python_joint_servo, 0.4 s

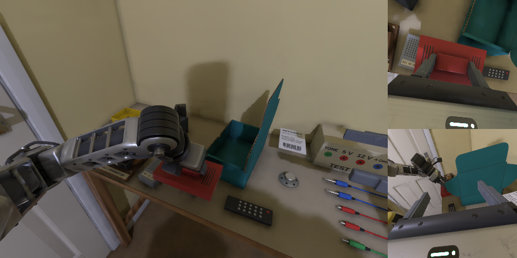R joints 28 24 -1 103 -73 83 -48, 445 -113 229, 8 99 -9, 100 -8 -2, 110. L joints 42 48 -45 136 -137 105 64, 402 192 97, 49 2 -87, 4 -100 0, 71. Torso joints 336. Base. Head 26 36. Camera 119 38 445, 73 36 -59, 44 -90 0
right.servo_j([0.486, 0.427, -0.023, 1.804, -1.281, 1.448, -0.843])
right.gripper.move(0.110)
left.servo_j([0.731, 0.832, -0.781, 2.381, -2.396, 1.825, 1.120])
left.gripper.move(0.071)
torso.move(0.336)
base.move(0.000, 0.000, 0.000)
head.move(0.455, 0.629)

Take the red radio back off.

right.servo_j([0.486, 0.427, -0.023, 1.804, -1.280, 1.449, -0.843])
left.servo_j([0.713, 0.822, -0.953, 2.322, -2.523, 1.699, 1.177])
left.gripper.move(0.061)
